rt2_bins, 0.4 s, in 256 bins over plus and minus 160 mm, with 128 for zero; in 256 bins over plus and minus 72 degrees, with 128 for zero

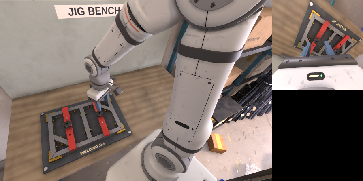R 394 61 177, 0 0 -100, -38 92 0, 47. Base. Camera 57 222 671, 46 -51 -73, -65 -76 12

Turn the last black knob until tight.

1 128 128 128 128 128 128 146 128 128 128
